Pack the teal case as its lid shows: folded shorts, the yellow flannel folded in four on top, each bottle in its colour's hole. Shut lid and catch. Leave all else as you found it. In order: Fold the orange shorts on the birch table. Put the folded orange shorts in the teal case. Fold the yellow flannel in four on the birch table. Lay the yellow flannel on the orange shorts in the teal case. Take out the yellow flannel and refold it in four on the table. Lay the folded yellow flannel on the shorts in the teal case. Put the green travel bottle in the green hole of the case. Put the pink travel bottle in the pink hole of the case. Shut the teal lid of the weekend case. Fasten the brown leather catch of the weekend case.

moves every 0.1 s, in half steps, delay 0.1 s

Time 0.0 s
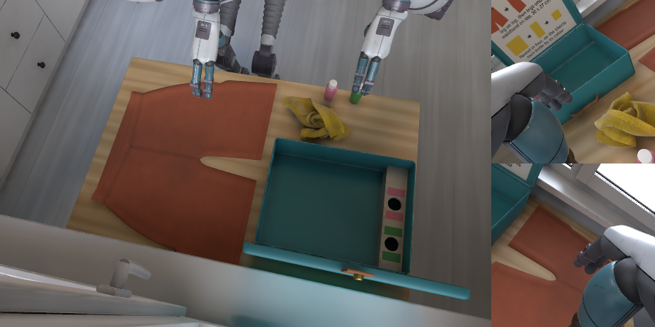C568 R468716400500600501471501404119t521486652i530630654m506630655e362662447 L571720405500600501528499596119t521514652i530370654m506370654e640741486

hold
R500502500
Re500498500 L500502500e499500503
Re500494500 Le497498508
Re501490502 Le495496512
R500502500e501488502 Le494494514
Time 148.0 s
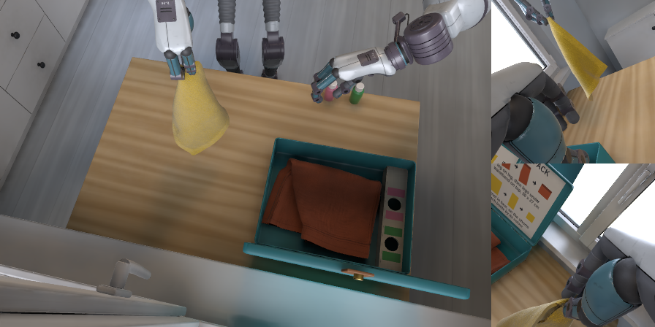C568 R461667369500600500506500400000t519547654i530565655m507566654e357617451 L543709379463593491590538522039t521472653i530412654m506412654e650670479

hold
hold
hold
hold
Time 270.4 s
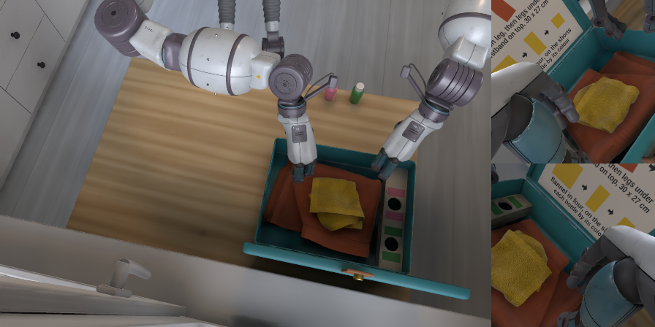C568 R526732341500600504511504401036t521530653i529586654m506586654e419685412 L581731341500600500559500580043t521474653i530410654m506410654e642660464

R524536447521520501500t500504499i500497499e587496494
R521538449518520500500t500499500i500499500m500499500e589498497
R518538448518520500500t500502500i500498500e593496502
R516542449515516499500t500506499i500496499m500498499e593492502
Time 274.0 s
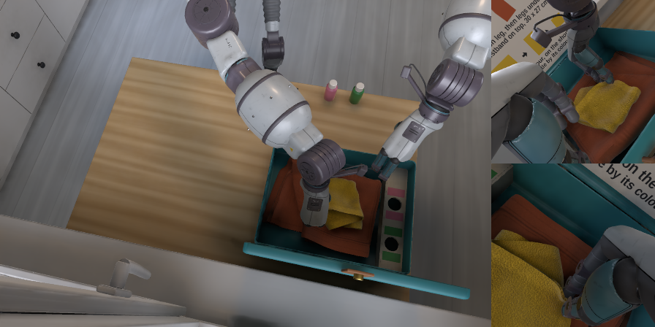C568 R538762320507593537481538409000t521547654i531565656m506559654e471686416 L581731341500600500559500580043t521474653i530410654m506410654e642660464

hold
hold
hold
hold
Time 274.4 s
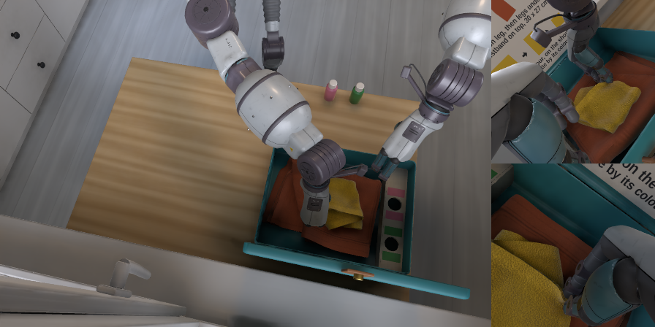C568 R538762320507593537481538409000t520550654i531563655m508558653e471686416 L581731341500600500559500580043t521474653i530410654m506410654e642660464

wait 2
R501494502498500501500
R502488504496500502500
R503478505494500501500
R502474508494500501500
R503470510492500502500
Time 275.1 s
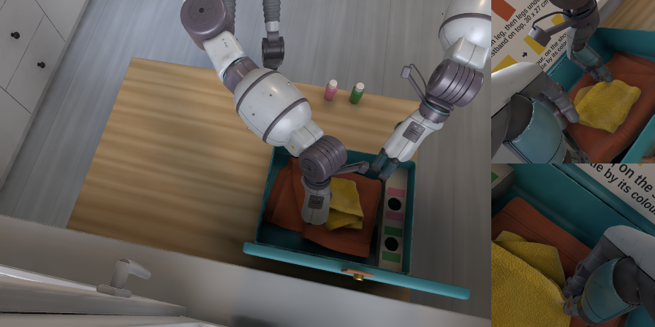C568 R538760320507594535481535408000t520550654i531563655m508558653e467686415 L581731341500600500559500580043t521474653i530410654m506410654e642660464

R503470510492500502500
R505470509491500500500
R505472509494500501500
R502478508494502501500
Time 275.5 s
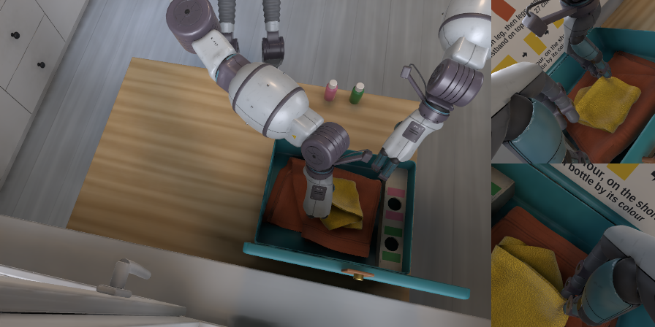C568 R539754322506596529481529406000t520550654i531563655m508558653e459685413 L581731341500600500559500580043t521474653i530410654m506410654e642660464

R501484506
R499492503498500501500
R500496500
hold
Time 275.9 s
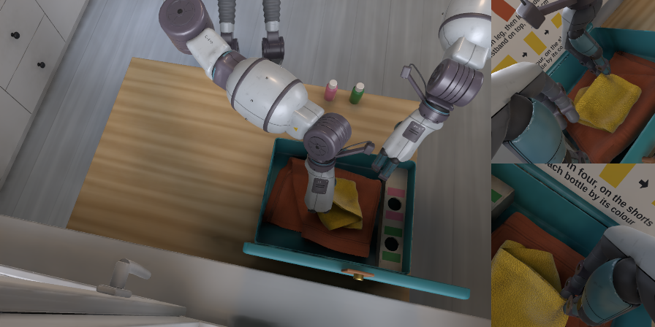C568 R539750323505597525480526406000t520550654i531563655m508558653e456684412 L581731341500600500559500580043t521474653i530410654m506410654e642660464

hold
R500500500498500496500 L498500487503498501500t501499500i500499500
R500498500496500493500 L497502472508494503500t501495500i500502500m500501500
R497500499495500489500 L493506456515488503500t500499500i500500501e464492451
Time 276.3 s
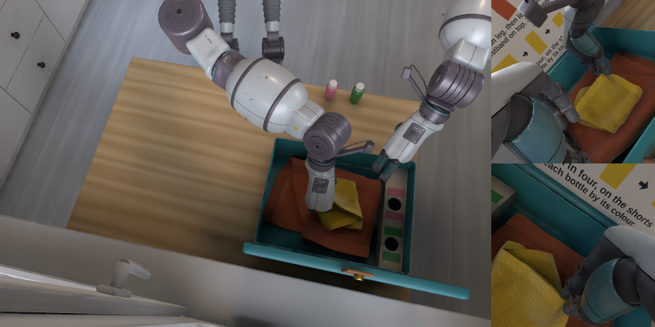C568 R539750323506597525481525405000t520549654i531563655m508558653e455684412 L581731340499600501559499581043t521474653i530410654m506410654e642660463

R497502499494500488500 L490512445520486503500t500497500i500503500m500505500
R497502499493500486500 L488514441520484503500t500499500i499500500m500501500
R496502502494500485500 L487520444520484503500t500492499i500505499m500502500
R498500501494500488500 L489522447520482503500t499500500i500501500m500501500
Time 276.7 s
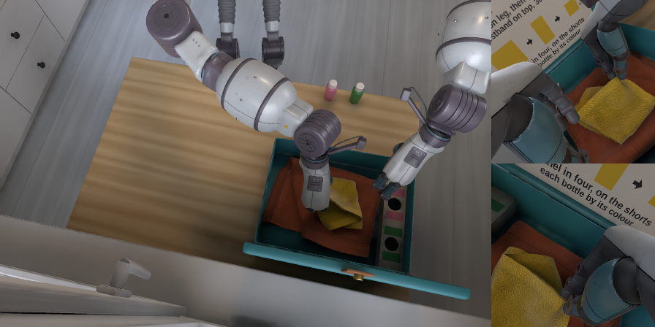C568 R539750322515597520483522404000t520549654i531563655m508558653e448686412 L578733330495599515550490586038t522470653i530412654m506413654e632660451

R499500503494500488500e463508499 L488524450520482503500t500498500i500504500m500504500
R498500501495500489500 L487528453517482503500i500499500m500501500
R496500502495500491500 L484536456516480501500t501492498i500505499m500502499e436512445
R498500501496500493500 L482542460513480500500t500499500i500501500m500502500e438514449
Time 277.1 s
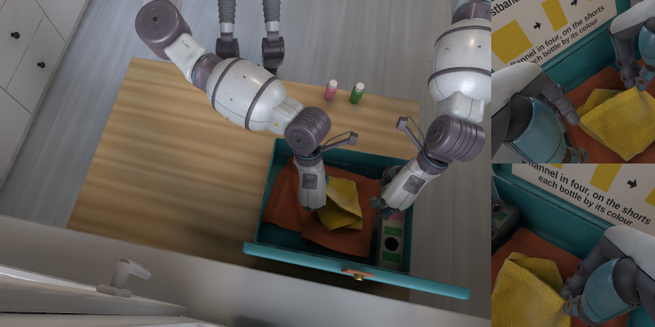C568 R539750323522596516484520403000t520549654i531563655m508558653e440688412 L576738320490596528540479589032t521468653i530415654m506415654e620663438

R498502501496500493500 L481542463513482500500t500498500m500501500e435516457
R500500500497500495500 L484538472511486499500t500492498i500505499m500504499
R500500500498500496500 L488528481506490499500t500502501i500501501m500501501
L496518493504494498500t500497500i500502500m500501500
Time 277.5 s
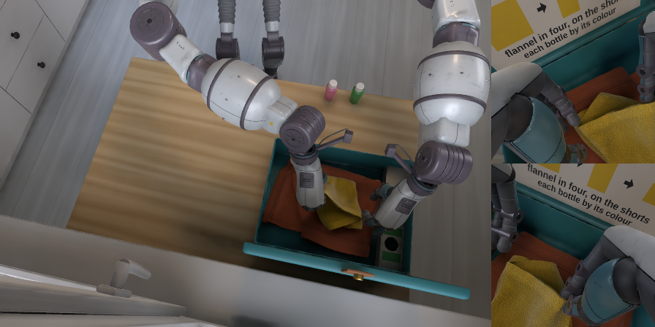C568 R539750323526595514485518403000t520549654i531563655m508558653e437690412 L572746314486593535529470591023t522461652i530419654m506418654e607667429

Lt500506502i500498501m500499501
hold
L500498500
Lt500502500
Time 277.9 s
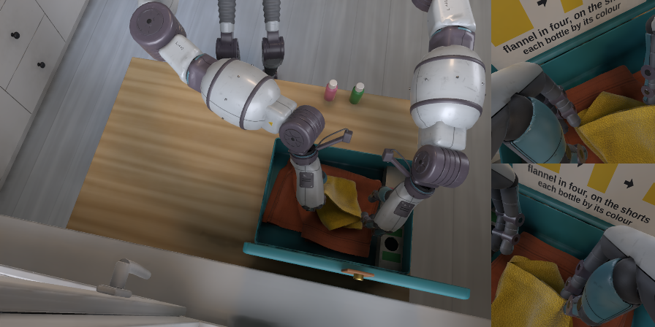C568 R539750323527595514485518403000t520549654i531563655m508558653e436690412 L572748314486592536527469591027t522466653i530418655m506418654e604668427

hold
hold
L499500498
hold
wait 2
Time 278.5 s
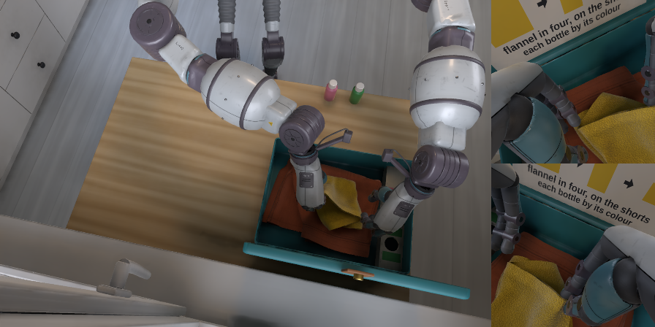C568 R539750323527595514485518403000t520549654i531563655m508558653e436690412 L571747313486592536528469591029t522467653i530417655m506418655e604668427

L497504499496496500500
L494508496491492500500
L488512495486488498500
L484516495481484498500t500499500
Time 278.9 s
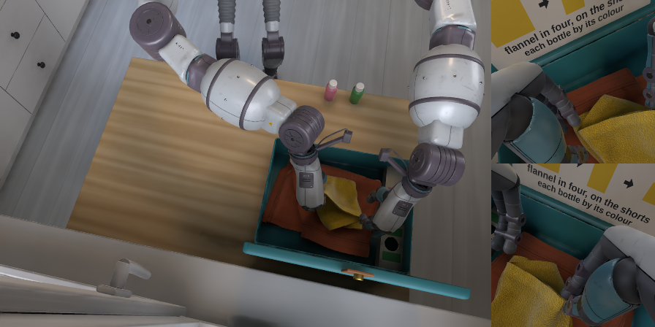C568 R539750323527595514485518403000t520549654i531563655m508558653e436690412 L571749312485594531524473593029t522467653i530417655m506418655e606668428

L483520497479482498500i500501500
R498500501498500501500 L488522499479482499500
L491526500484486499500
R500500500 L494530501488488499500e513492511
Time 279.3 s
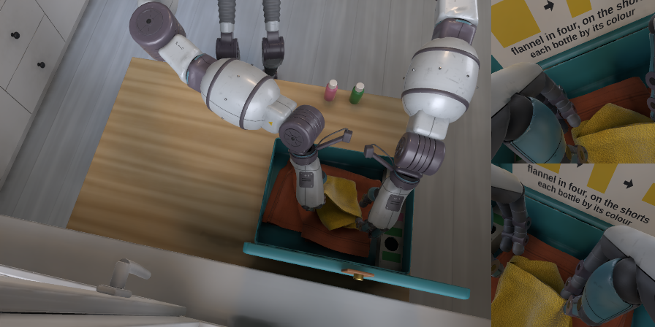C568 R539750323527595513485518403000t520549654i531563655m508558653e436690412 L568752311484597518513484598028t522466653i530418655m506417655e613666433

L495532503493494499500
L498532501
L500530500
L500522500
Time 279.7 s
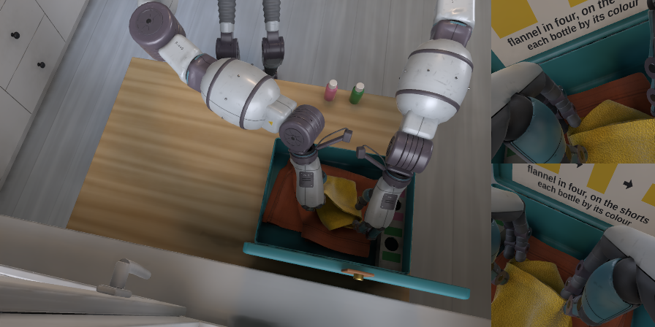C568 R539750323526596513485517403000t520549654i531563655m508558653e436690412 L567759311483598512508490599028t522466653i530418655m506417655e614666434

L500510500
hold
hold
hold
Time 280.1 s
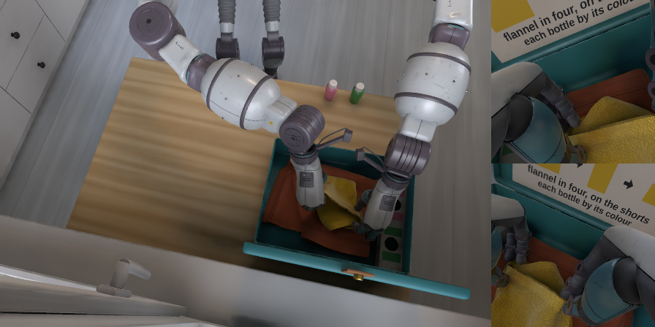C568 R539750323526596513485517403000t520549654i531563655m508558653e436690412 L567761311483598512508490599028t522466653i530418655m506417655e613668434

L501500502t500499500i500501500m500502500
L500500504t500495499i500503499
L500500504t501483496i500511497m500506498
L500500504t502472490i500518494m500509496
L500500504t503470488i500520493m500511495
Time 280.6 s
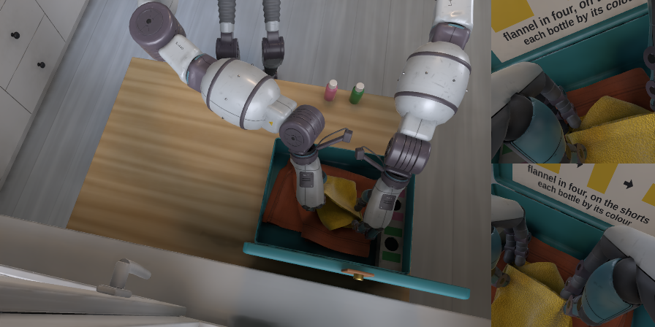C568 R539750323526596513485517403000t520549654i531563655m508558653e436690412 L567761312484598512508490599019t522461652i530422654m506420654e614668434

L500500504t502479491m500508497
L502500504
L502500504t502481492i499514495m500503500
L500500504t502481492i499516495m500503500
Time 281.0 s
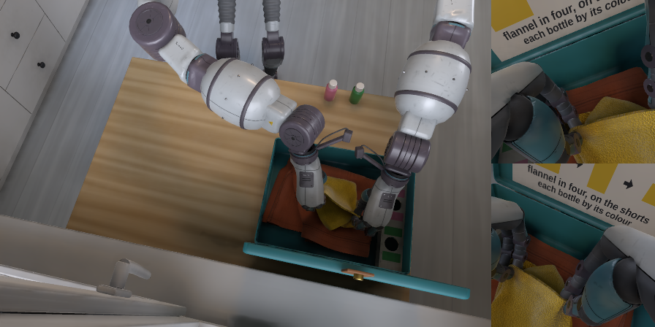C568 R539750323526596513485517403000t520549654i531563655m508558653e436690412 L567761313483598512508490599000t523448649i530429652m506431650e615668435

L500500504t502480492i499517494
L501500506t502479491i499518494m500503500
Lt502478491i499519493m500503500
L499500503t503477490m500503500
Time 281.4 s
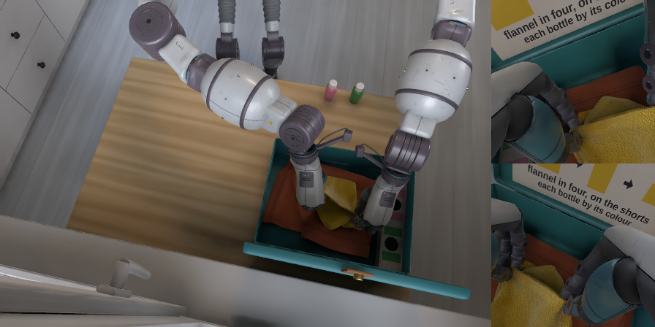C568 R539750323526596513485517403000t520549654i531563655m508558653e436690412 L567761314484598512508490599000t523447649i530429653m506434650e616667435

Li500520493m500503500
Lt503476489i500521492
Lt503475489i499522492m500502500
Li498522491m501502499
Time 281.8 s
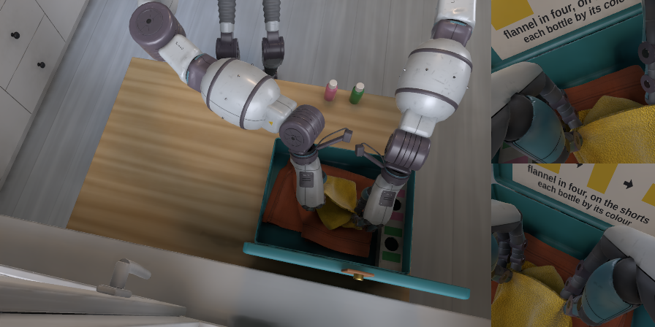C568 R539750323526596513485517403000t520549654i531563655m508558653e436690412 L567761314484598512508490599000t523447650i531429654m506437650e616667435

Lt503475489i499523491m501503499
L501502502
Lt505474488
Li498522490m500503499
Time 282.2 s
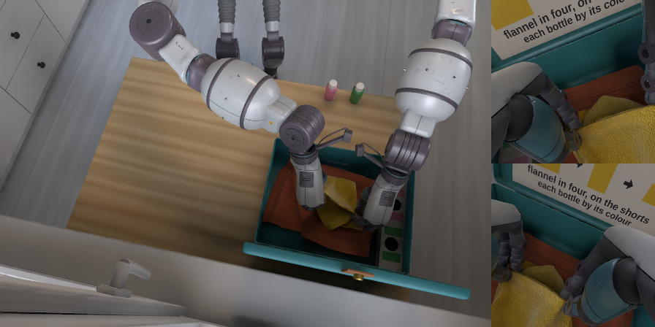C568 R539750323526596513485517403000t520549654i531563655m508558653e436690412 L567761314483598512508490599000t522446650i530429654m507438650e616667435

hold
Li495521491
Li492517492m500504498
hold
